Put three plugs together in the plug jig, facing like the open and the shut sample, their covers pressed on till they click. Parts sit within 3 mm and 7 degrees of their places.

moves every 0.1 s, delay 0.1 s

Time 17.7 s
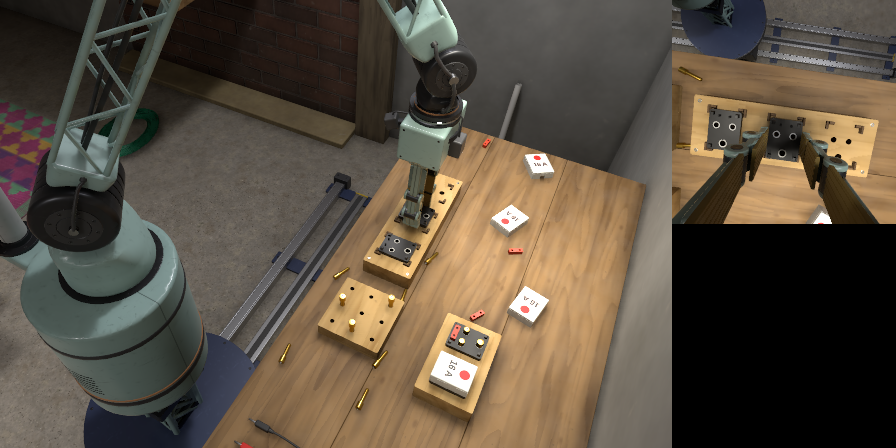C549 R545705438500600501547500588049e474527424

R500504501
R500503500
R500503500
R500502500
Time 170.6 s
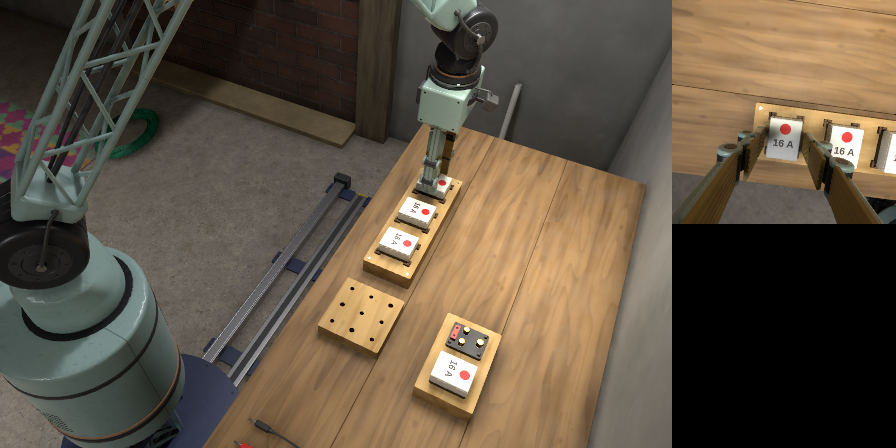C549 R556700460500600500453500412060e474537427

R499461500
R500460500
R500465500
R500472500
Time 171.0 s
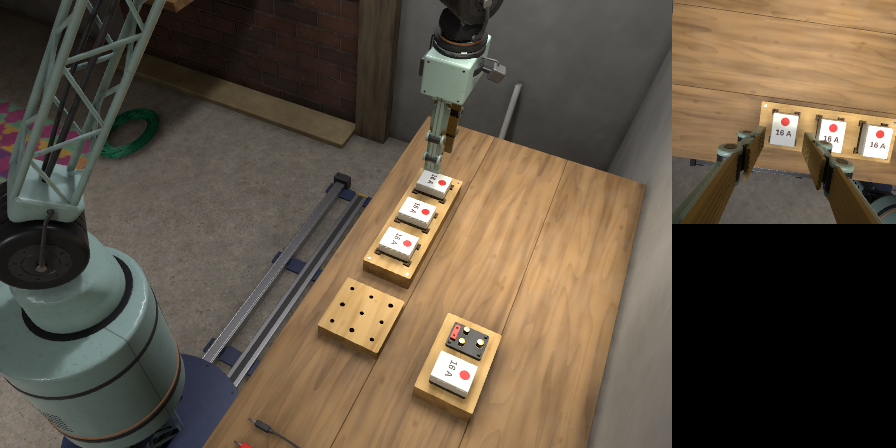C549 R555681460501600500453500412060e465530423

R501482500
R500488500
hold
R500499500
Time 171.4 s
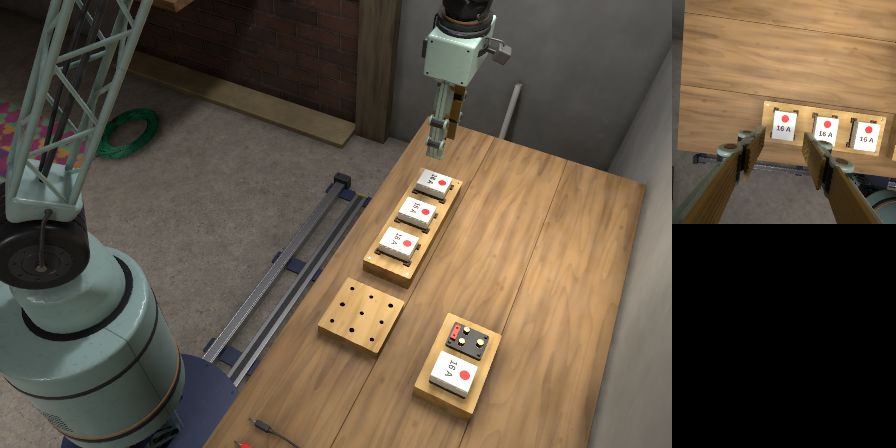C549 R555676460500600500453500412060e462529422

hold
hold
hold
hold
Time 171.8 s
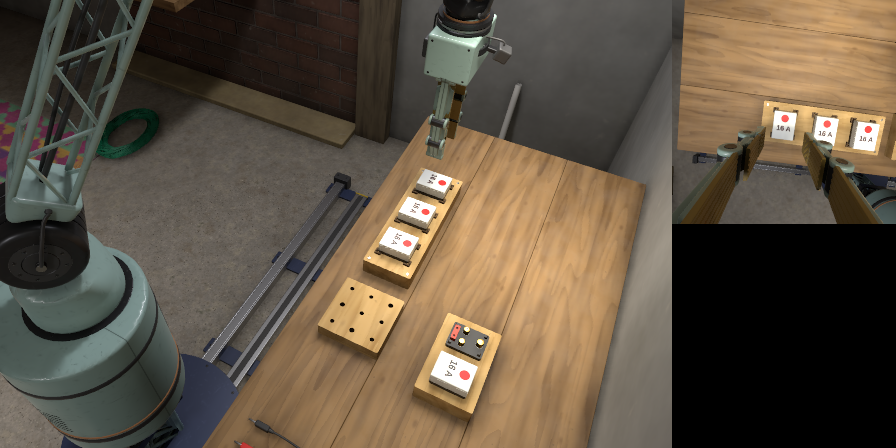C549 R556676460500600500453500412060e462529422

hold
hold
hold
hold
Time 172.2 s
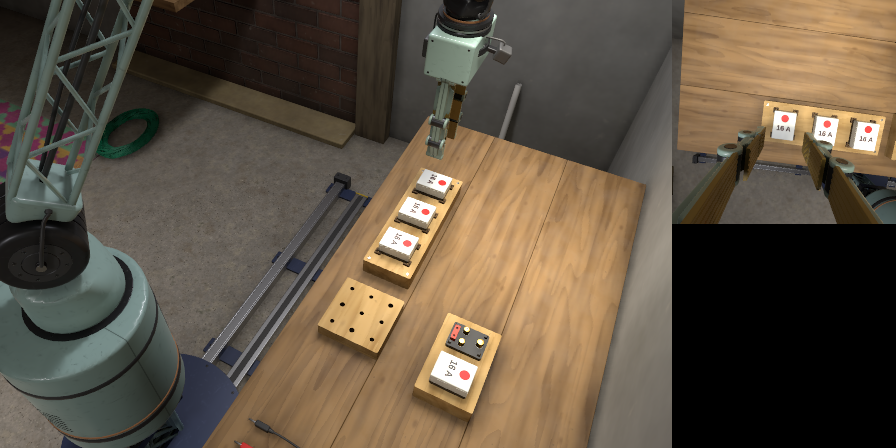C549 R556676460500600500453500412060e463529422

hold
hold
hold
hold
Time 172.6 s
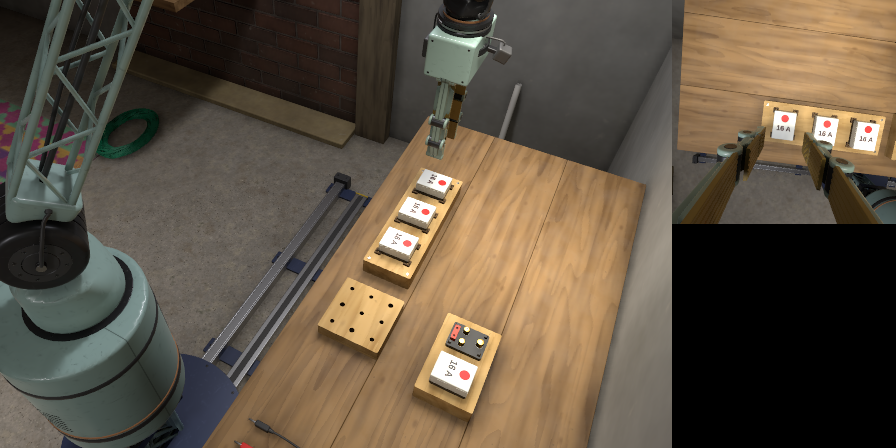C549 R556676460500600500453500412060e463529422

done
